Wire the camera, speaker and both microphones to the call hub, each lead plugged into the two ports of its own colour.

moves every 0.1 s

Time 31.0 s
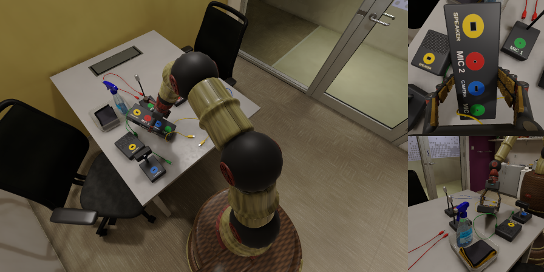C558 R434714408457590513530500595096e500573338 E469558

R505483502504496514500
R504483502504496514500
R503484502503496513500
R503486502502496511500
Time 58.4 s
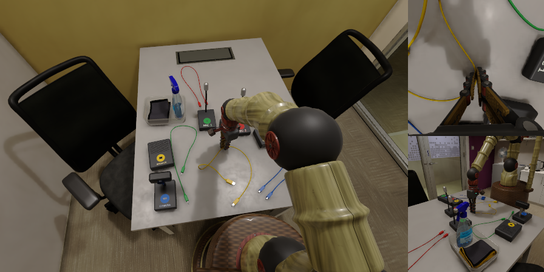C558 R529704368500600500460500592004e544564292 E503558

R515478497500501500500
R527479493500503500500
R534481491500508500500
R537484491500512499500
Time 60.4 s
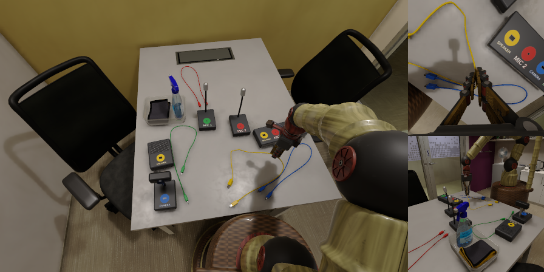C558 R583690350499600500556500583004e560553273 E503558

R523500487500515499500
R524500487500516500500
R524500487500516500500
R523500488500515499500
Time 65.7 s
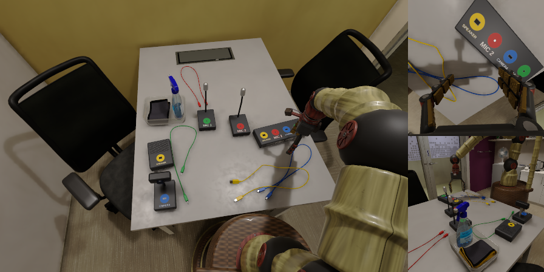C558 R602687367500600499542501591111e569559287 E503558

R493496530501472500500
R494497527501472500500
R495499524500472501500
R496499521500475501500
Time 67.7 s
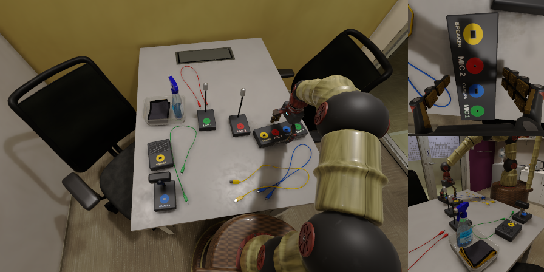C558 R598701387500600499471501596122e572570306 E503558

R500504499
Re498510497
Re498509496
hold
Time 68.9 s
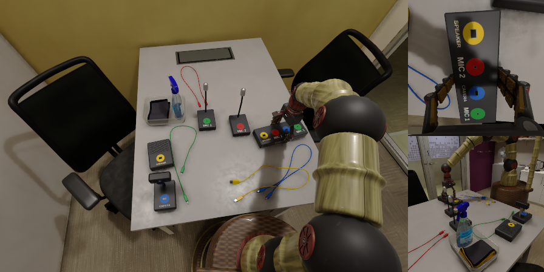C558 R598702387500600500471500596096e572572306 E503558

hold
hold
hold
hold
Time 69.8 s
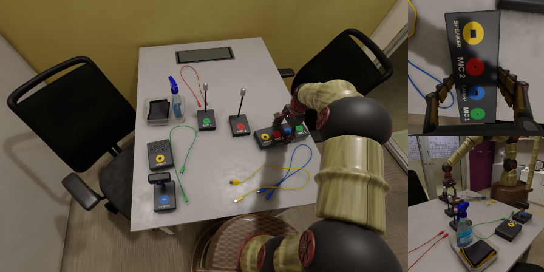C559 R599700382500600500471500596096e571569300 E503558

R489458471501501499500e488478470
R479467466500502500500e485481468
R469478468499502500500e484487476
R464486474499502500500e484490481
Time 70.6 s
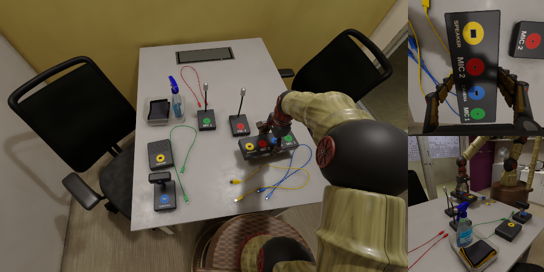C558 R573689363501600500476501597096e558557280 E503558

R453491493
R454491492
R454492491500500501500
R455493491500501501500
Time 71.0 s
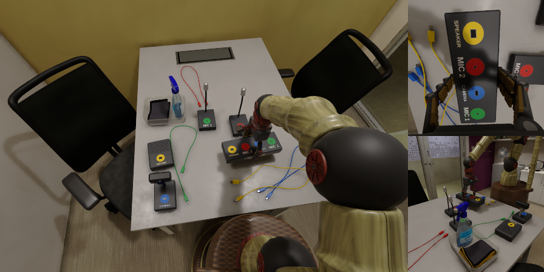C558 R554690359501600500477500597096e553555276 E503558

R455497490
R457501490
R462505491
R469507493
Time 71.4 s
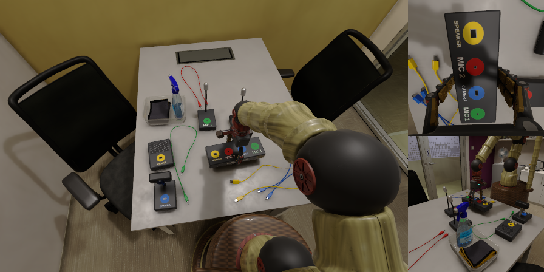C558 R536693354501600500478500598096e548556275 E503558

R479509496
R487509498
R494505500
R498500500
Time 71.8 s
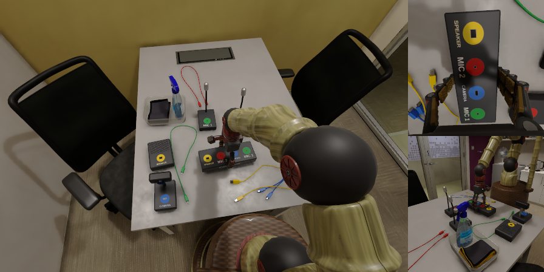C558 R529700353500600500478500598096e546558278 E503558

R500497500
R501496499
R501494500e500508501
R501494500
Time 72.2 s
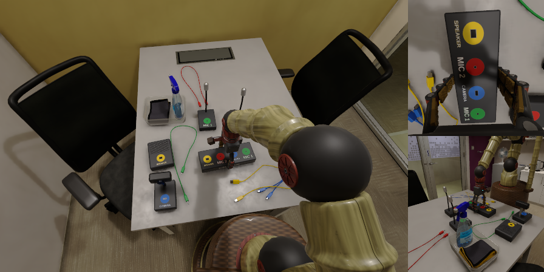C558 R529702353500600500478500598096e546560279 E503558

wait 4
R501493499
hold
hold
R502499499500500500522
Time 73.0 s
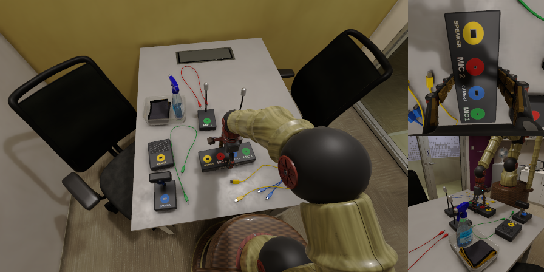C558 R529702353500600500478500598096e546560279 E503558

hold
hold
hold
R501499498
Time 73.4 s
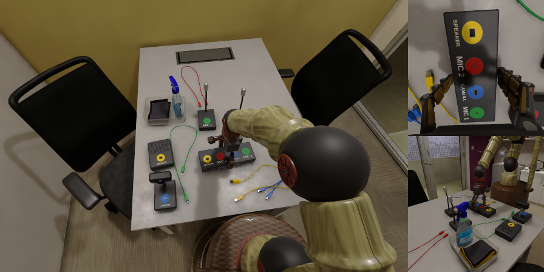C558 R529702354500600500478500598110e546560280 E503558

hold
hold
hold
hold
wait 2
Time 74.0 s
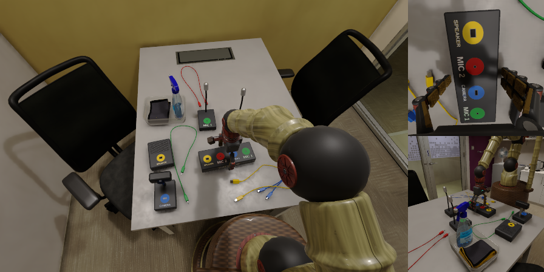C558 R529702354500600500478500598118e546560280 E503558

R501490499
R501481499
R501474499e502492488
R500473498e502492488
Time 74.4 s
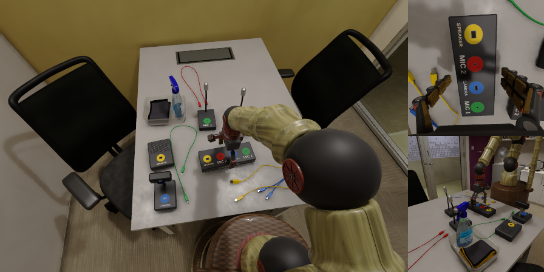C558 R529696353500600500478500598118e546557276 E503558

R497476499e501493491
R494482499e499496495
R496491499
hold
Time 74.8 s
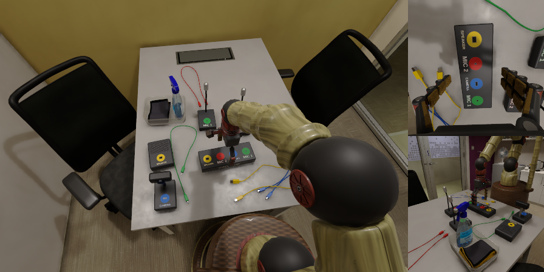C558 R527689353500600500478500598118e547555273 E503558

R500498499
hold
hold
hold
R498498498500495499460
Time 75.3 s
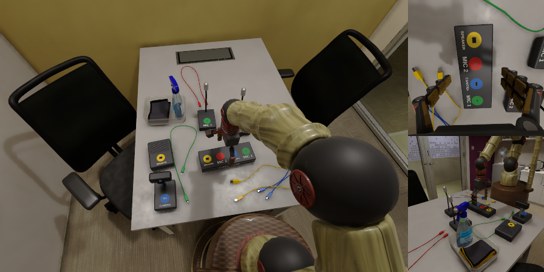C558 R527689353500600500478500598118e547555273 E503558

R495498497501490499460
R493498496501483498460
R492499496501478498500
R491500496501474498460
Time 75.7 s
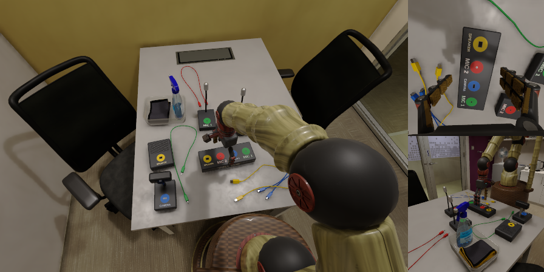C558 R524689352503600502456500590111e546555272 E503558

R492500496501471498460
R491499496502469498460
R491499495502469498460
R491499495502470498460
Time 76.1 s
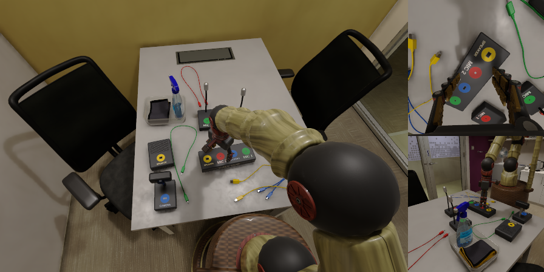C558 R520689351504600506421500561076e545554270 E503558

R491499495502470499460
R490499496502470500462
R491499495502469500500
R491499496502469500500
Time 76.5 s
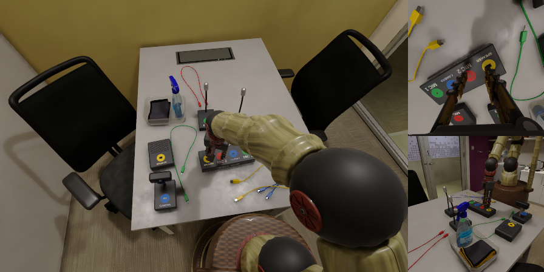C558 R516689349502599511402500520039e545553267 E503558

R490499496502470500500
R489498496502470500500
R490498496501469501500
R491498496501469501500
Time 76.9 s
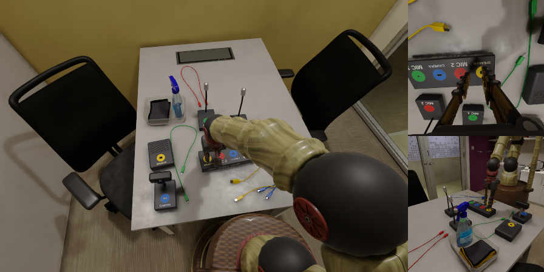C558 R511690348497599513403500475029e545552266 E503558

R491498497501469501500
R490498496501469501500
R490498496501469501500
R490498497501469501500
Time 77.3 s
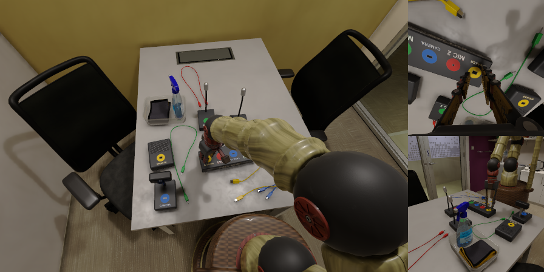C558 R506689346490599512425500434029e545552266 E503558

R490498497501469501500
R490498497500469501500
R490498497500469501500
R490498497500469502500
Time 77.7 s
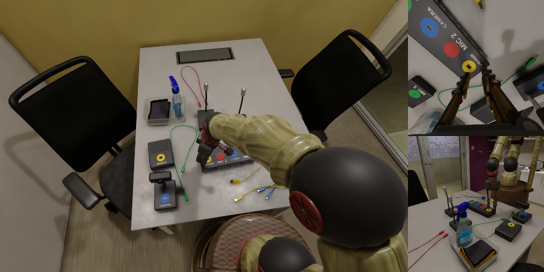C558 R502689345485599506462500407029e544553268 E503558

R490498497500469502500
R491498497500469501500
R491497498500469501500
R491497498500469501500
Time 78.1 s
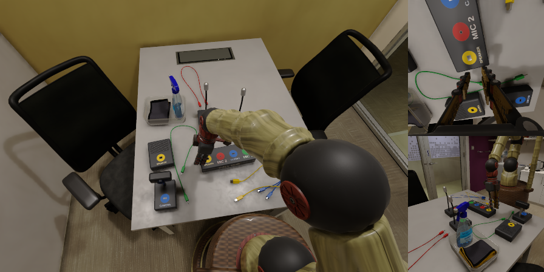C558 R498689344482598499502499400029e542554272 E503558

R490497498500469501500
R490498498500469501500
R491498498500469501500
R491498498499469501500
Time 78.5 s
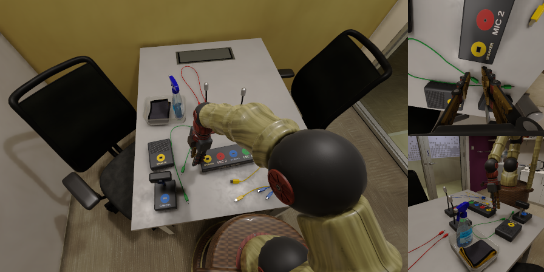C558 R493688344483598491546500411029e539556276 E503558

R491498498499469501500
R490498498500469501500
R489498497500470501500
R488498497500473501500
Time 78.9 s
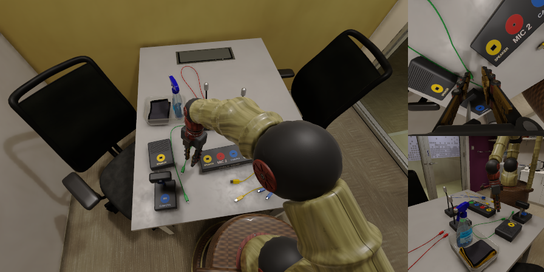C558 R488688343489598483584500446029e535558281 E503558

R488499497499476500500
R487499497500482500500
R485500496500488500500
R488502496500494501500
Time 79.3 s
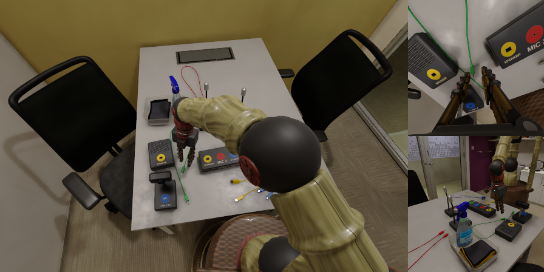C558 R482689342495598480596499472029e531559284 E503558

R493503497500498501500
R498501499
Re502516496
hold
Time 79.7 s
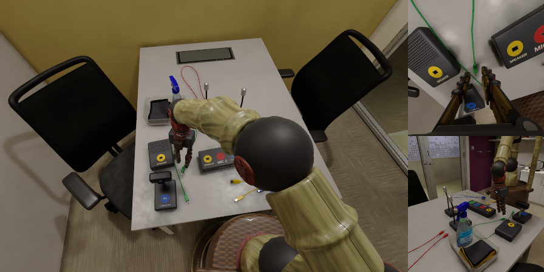C558 R480690341495598480596500474029e530561284 E503558

hold
R501503498
R500509499500499500500
R499514498500498500500
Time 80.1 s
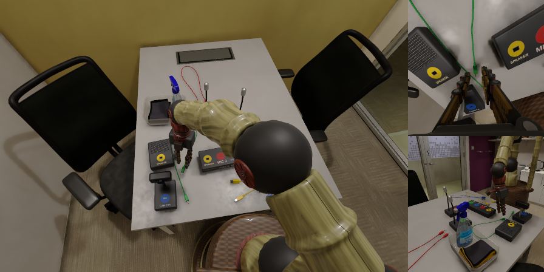C558 R480692341495598480597500474029e529562284 E503558

R498517498500498500500
R499518498
R500518498501499500500
R501514499
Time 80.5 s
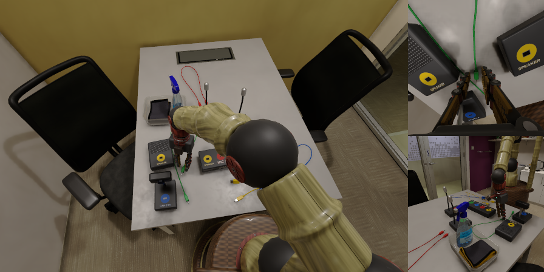C558 R479700341496598480597499476029e527566287 E503558

R501510498
R501505499
R501503499
Re501512499
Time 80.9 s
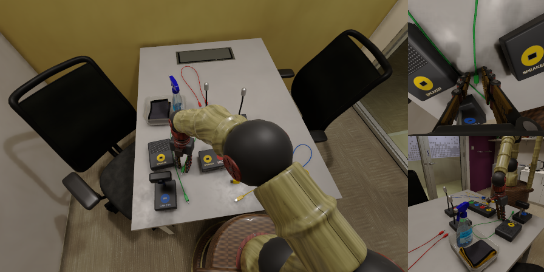C558 R479703341496598480597499476029e526567288 E503558

hold
Re500509500
hold
R501501499500500501500
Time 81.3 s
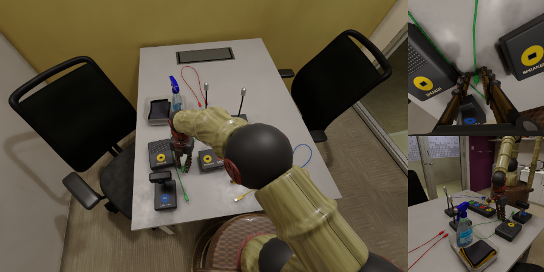C558 R479703341496598480597499476029e527569288 E503558

hold
R501502499500500501471
hold
hold
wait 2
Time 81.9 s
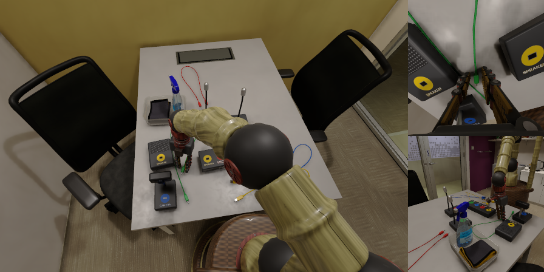C558 R479703341496598480597499476028e527569288 E503558

hold
hold
R499501500
hold
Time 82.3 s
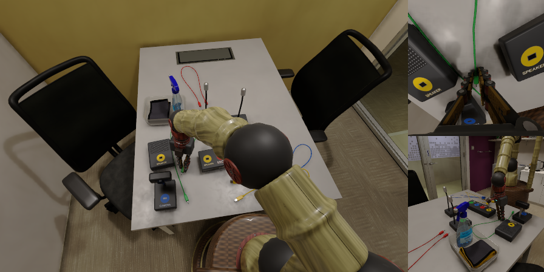C558 R479704341496598480597499476013e526569288 E503558

hold
hold
hold
R503493505502500499500
